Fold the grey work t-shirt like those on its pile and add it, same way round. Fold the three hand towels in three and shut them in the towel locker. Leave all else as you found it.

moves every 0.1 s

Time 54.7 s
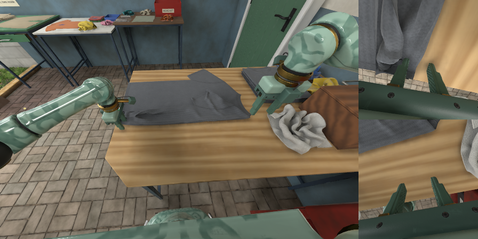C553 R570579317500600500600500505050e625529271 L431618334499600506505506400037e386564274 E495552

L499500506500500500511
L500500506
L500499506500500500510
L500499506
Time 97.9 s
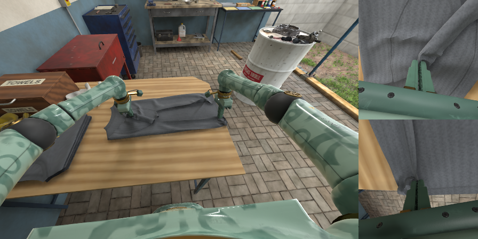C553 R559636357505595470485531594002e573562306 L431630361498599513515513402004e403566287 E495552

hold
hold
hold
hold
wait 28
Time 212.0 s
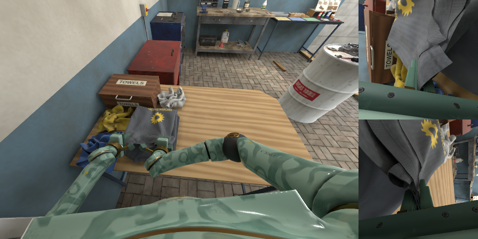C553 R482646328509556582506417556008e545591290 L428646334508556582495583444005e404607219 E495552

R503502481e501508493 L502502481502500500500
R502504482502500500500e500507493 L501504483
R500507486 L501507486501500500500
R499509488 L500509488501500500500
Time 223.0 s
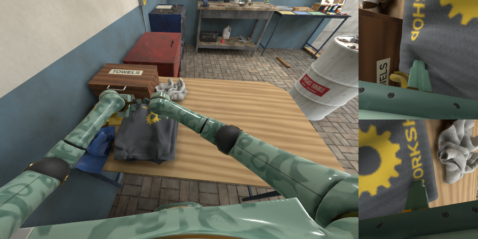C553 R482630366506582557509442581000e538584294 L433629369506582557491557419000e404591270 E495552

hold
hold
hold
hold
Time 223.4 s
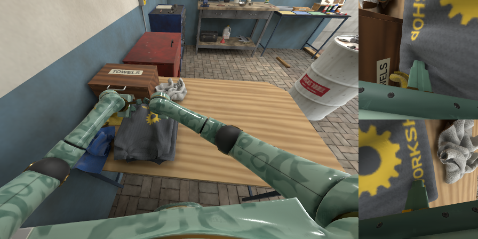C553 R482630366506582557509442581000e538584294 L433629369506582557491557419000e404591270 E495552

hold
hold
hold
hold
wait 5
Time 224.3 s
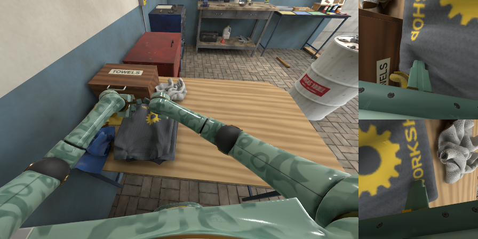C553 R482630366506582557509442581000e538584294 L433629369506582557491557419000e404591270 E495552

hold
hold
hold
hold
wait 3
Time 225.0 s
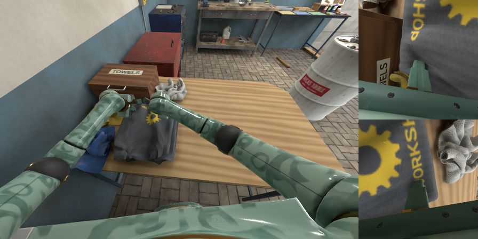C553 R482630366506582557509442581000e538584294 L433629369506582557491557419000e404591270 E495552

hold
hold
hold
hold
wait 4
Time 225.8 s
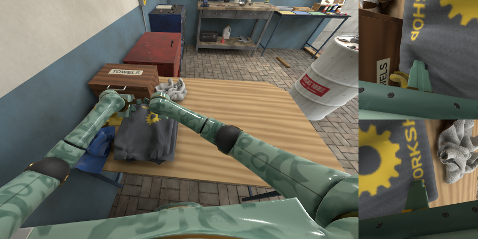C553 R482630366506582557509442581000e538584294 L433629369506582557491557419000e404591270 E495552

hold
hold
hold
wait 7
R500503500 L500504500
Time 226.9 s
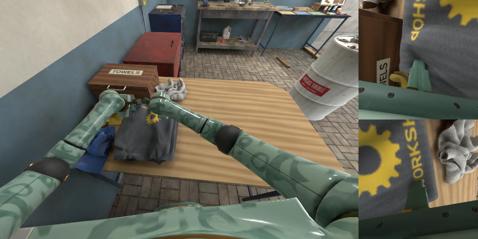C553 R482630366506582557509442581000e538584294 L433629369506582557491557419000e404591270 E495552

R500505500 L500506500
R500506500 L500508500
R500508500 L500509500
L499509500
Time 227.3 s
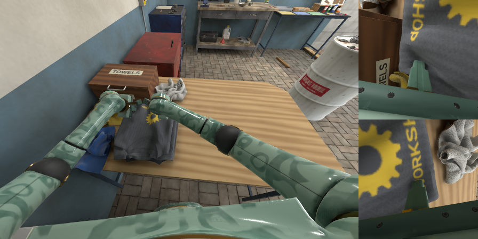C553 R482631367506581558509442581000e538584294 L433629370506581558491558419000e404591270 E495552

L499509500
hold
hold
hold
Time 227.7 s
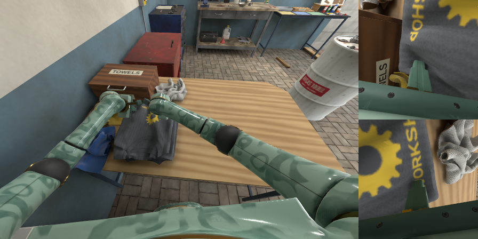C553 R482631367506581558509441581000e538584294 L433629370506581558491558419000e404591270 E495552

R501505500 L499506500
R501492500 L499495501
R502478500 L498481501
R501467499 L499469501
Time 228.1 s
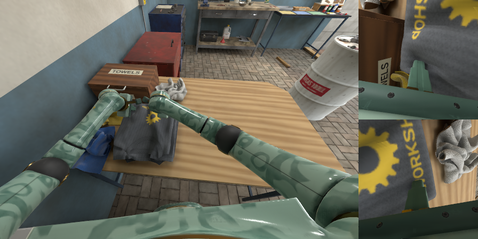C553 R483627366506582557509442581000e539584293 L433626369506582557491557418000e404590270 E495552

R501463498 L500463499
R500463498 L500465499
R500466499 L500467500
R500480500 L500480500
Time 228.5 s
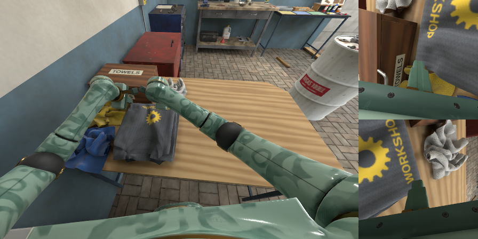C553 R482612365506582557509443581000e538581295 L433611369506582557491557419000e402586273 E495552

hold
hold
L501500500
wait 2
R500499499
L501499499
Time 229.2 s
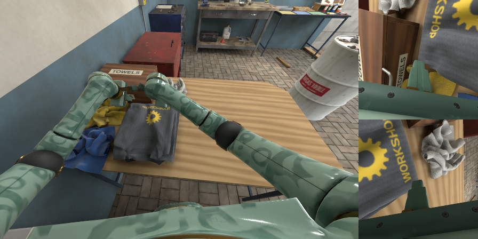C553 R482610365506582557509443581000e538581295 L433609369506582557491557418000e402585274 E495552

R500499499
Re503498502
hold
hold
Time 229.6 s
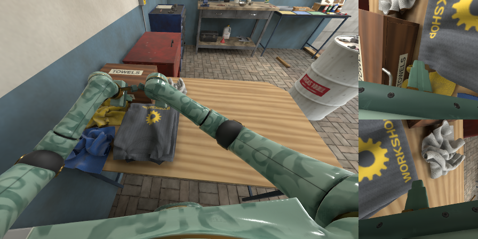C553 R482610365506582557509443581000e538580296 L434609369506582557491557418000e402585274 E495552

R517493486498498500510 L496496499506500500510
R534487473496496500512 L491492498512500499518
R541484468495495500500 L491491497515500499500
R541484469495495500506 L491491497515500499509
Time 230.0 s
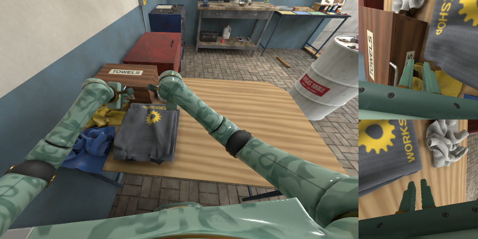C553 R495604355502585553504447585018e547588292 L430606369507571570492570429027e397587268 E495552

R541485469495495499500 L489491498515500498500
R540486470495496499506 L490491498514500498509
R532488475496497499500 L493492497511500499500
R524491481497498499500e495513484 L495494498509500499500
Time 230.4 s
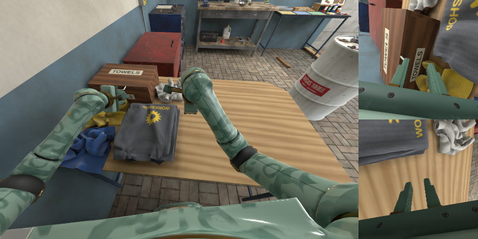C553 R510598343499588548499452588024e552597283 L427603368508557582494582443036e393590260 E495552

R517492486498498499500e530493510 L495496499507500499500
R518493486498498499506e557477526 L495496499507500500509
R527493481496497499500e568466526 L495493498509500500500
R534489472494496499500e573458520 L493492497512500499500
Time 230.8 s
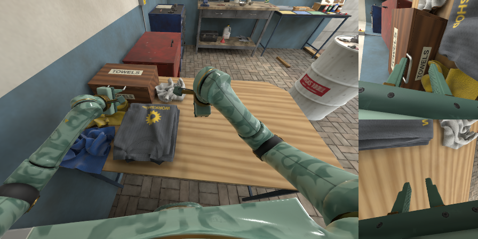C553 R519595336498589546495454589030e571591289 L424600367509547588495588454045e391592254 E495552

R529489475495497499500e556464512 L493493497510500499500
R515495487e527481504 L496496498
R503500497498499500500e507495501
Re502498501
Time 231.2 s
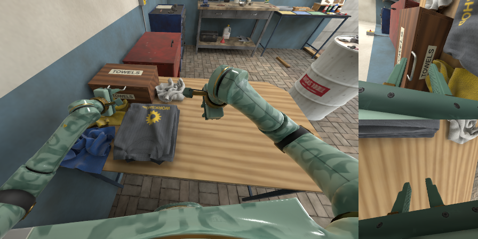C553 R525593331497590543492457590030e585581292 L423599366509541591495591459045e390592251 E495552

hold
hold
hold
L487506510502500500500
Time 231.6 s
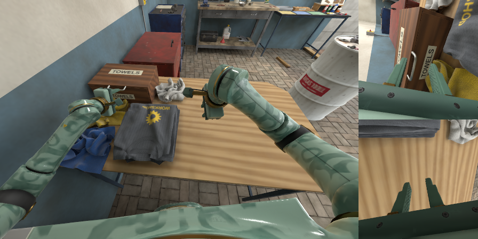C553 R525593331497591542492458590030e585581292 L422599367509541591495591460045e390593251 E495552

L475511521503500499500
L472513525503500499500
L475512524503500500500
L481510521503500500500
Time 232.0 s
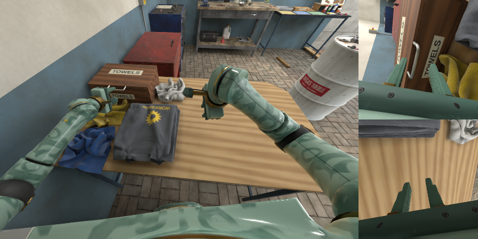C553 R525593331497591542492458590030e585581292 L412605377509536593496593464045e389589255 E495552

L486508520503499500500
L492508519
L496507518501500500500
L498507516
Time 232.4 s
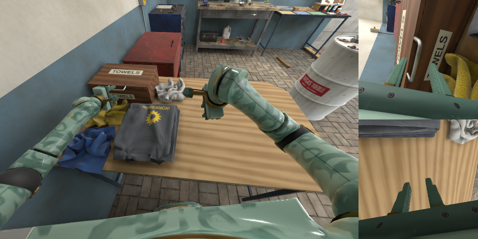C553 R525593331497591542492458590030e585581292 L409608386509534594496594466045e391587261 E495552

L499506515
L500505514
L500503513
L501501508
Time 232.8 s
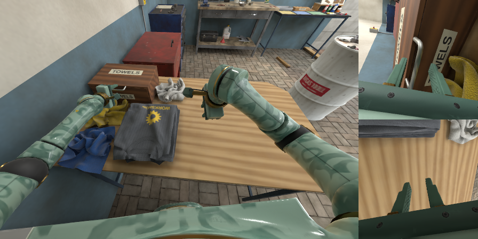C553 R525593331497591542492458590030e585581292 L409610392509534594496594466045e394585268 E495552

hold
L500500499
hold
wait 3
L498500498500499500500 B501501499
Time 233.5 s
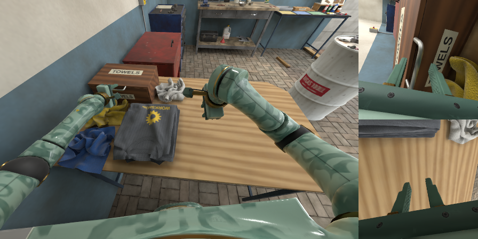C553 R525593331497591542492458590030e585581292 L409610392509534594496594466045e395584268 E495552

L496500496 B501501497
L495500495500499500500 B501501495
L494498494500499500500 B502501494
L493499492500499500500 B503501492
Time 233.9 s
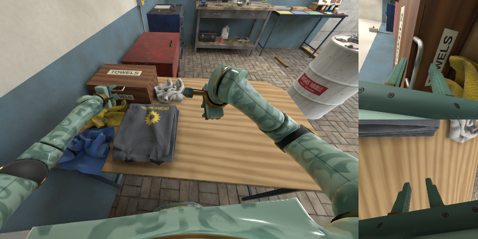C553 R525593331497591542492458590030e585581293 L407610390508534594496594466045e393585267 E495552

L491500491500498500500 B503502491
L489500489500497500500 B503503489
L488499487500497500500 B504503488
L487498486500497500500 B505503487
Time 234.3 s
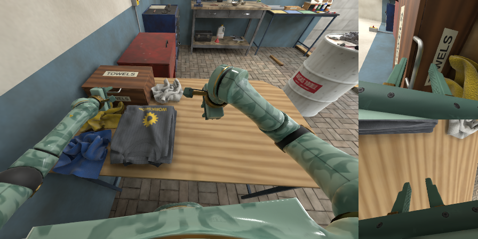C553 R525593331497591542492458590030e586581293 L402610386504534594498594466045e391587262 E495552

L486500485500497500500e495507484 B505503485
L484500483500497500500e495507482 B505503484
L484499481500497500500e494505481 B506503483
L484499481501496500500e493504481 B506504482
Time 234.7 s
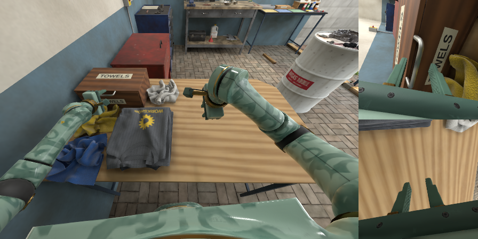C553 R525593331497591542492458590030e585581293 L396610378500535594499594465045e389590254 E495552

L482500480501496500500e493504479 B506504480
L481500478500496500500e493504478 B507504479
L482499476500496500500e493503477 B507505479
L482500476500495500500e493503476 B507505478
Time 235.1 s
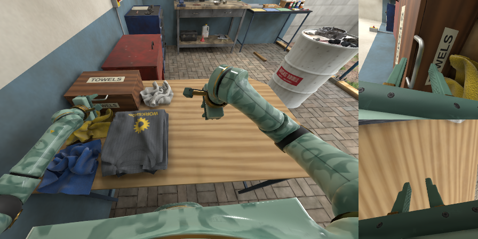C553 R525593331497591542492458590030e585581292 L388611369495534594502594466045e385591245 E495552

L481499474500495500500e494502475 B508505477
L481499473500495500500 B508505476
L481500473500495500500 B508505476
L481500472500495501500 B508505476
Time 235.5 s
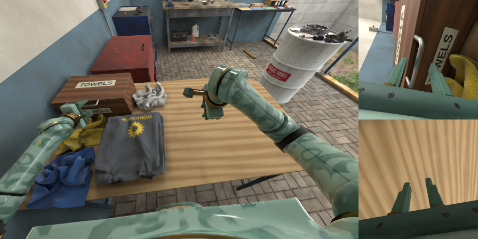C553 R525593331497591542492458590030e585581292 L379611357488534593504594466045e383592234 E495552

L482499472500495501500 B508505476
L483499471500495500500 B508505475
L483500470500495500500 B508505475
L483500470500495500500 B508505475
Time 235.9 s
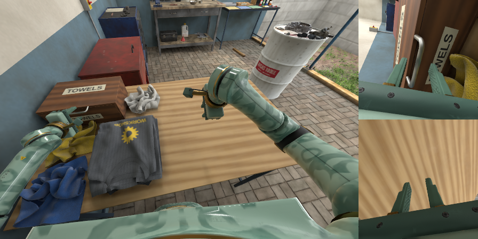C553 R525593331497591542492458590030e585581292 L372611345481535592506594466045e381591222 E495552

L483499469501495500500 B508505475
L484499469501494500500 B508505475
L485500469500494500500 B508505475
L487500470500495500500 B508505476
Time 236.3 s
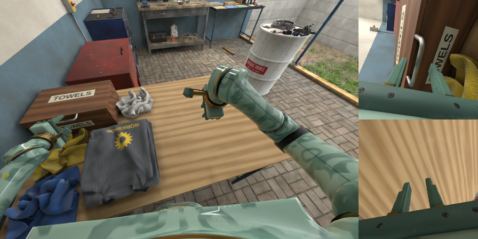C553 R525593331497591542492458590030e585581292 L365611332474534590509594467045e382590210 E495552

L487500470500495500500 B508505477
L488500471500495500500 B508505477
L488500471500495500500 B508505477
L489500472500496500500 B507505478
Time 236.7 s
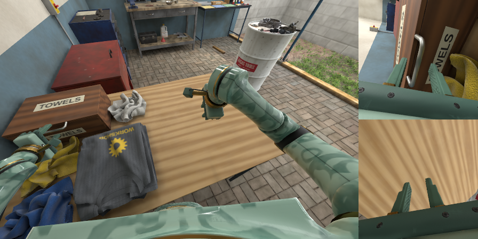C553 R525593331497591542492458590030e585581292 L359611319467534588512594468045e385589199 E495552

L490500473500496500500 B507504479
L491499474500496501500 B507504481
L493499476500496501500 B506504482
L493500477500496500500 B505504482
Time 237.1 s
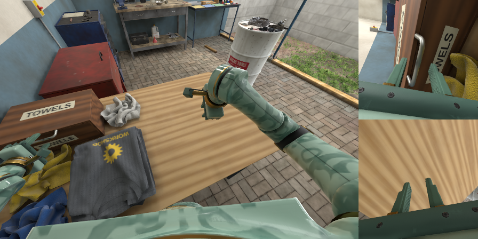C553 R525593331497591542492458590030e585581292 L355610308462534586513594468045e388587189 E495552

L493500477501496500500 B505503483
L494500479501497500500 B505503485
L495500482500497500500 B505503486
L496500484500497500500 B504503487
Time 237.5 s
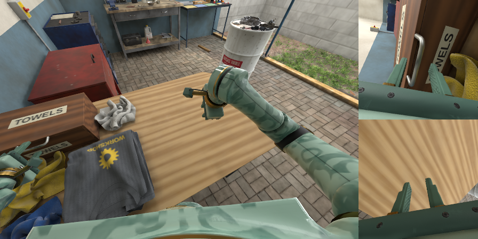C553 R525593331497591542492458590030e585581292 L352611299458534584515594469045e392586182 E495552

L496500485500497500500 B504502489
L497499486 B503502490
L497499489500499500500 B503502492
L498500491500499500500 B502502493
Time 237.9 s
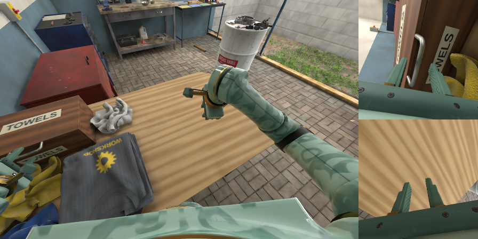C553 R525593331497591542492458590030e585581292 L351611293456534583516594469045e395584178 E495552

L498500493 B502501495
L499499495500499500500 B501500496
L500500497
hold
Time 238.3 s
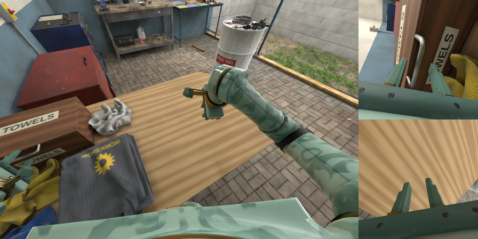C553 R525593331497591542492458590030e585581292 L350610291455534582516594470045e396584177 E495552

L500500499
hold
hold
E502499
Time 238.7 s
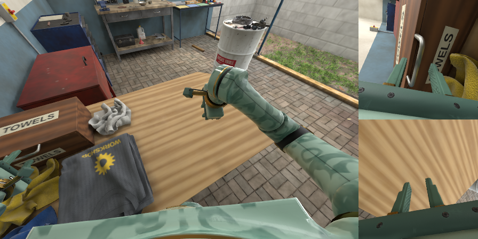C553 R525593331497591542492458590030e585581292 L350611291455534582516594470045e396584177 E495552

E516496
E543491
E577484
E607477
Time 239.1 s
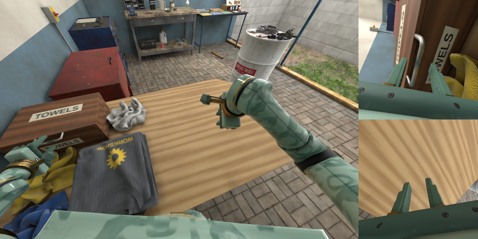C550 R544594323505591542510458590030e596582273 L366611318472534590510594467045e388585197 E506550

E625473
E627473
E610477
E580483
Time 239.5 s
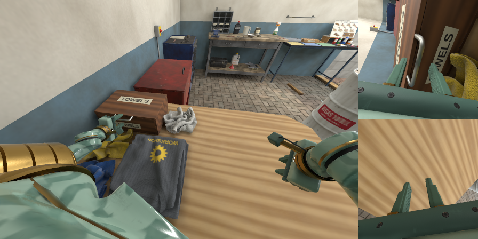C544 R585596287525591534553458573030e605585217 L427614370520534592492594467045e387587254 E536543

hold
hold
hold
hold
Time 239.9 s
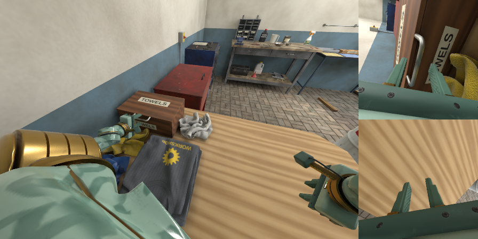C543 R591597277529591531561458567030e603585206 L443614377530534589489594468045e390588266 E542542

hold
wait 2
L501498503500500500493
L503495507500501500485
L503494507
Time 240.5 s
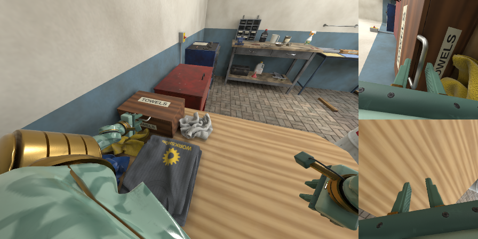C543 R591597277529591531561458567030e603585206 L444613379530534589488594468030e390587268 E542542

L502492504500501499492
L501489501501501499500
L501485500503500499500
L501477501505500498500
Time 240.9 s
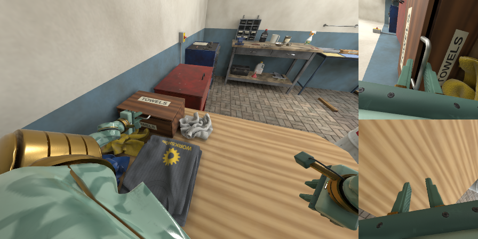C543 R591597277529591531561458567030e603585206 L444608380531532590490595470022e389586269 E542542

L502468502506500498500
L502463505506500498500
L503460508507500498500
L504459511508500497500
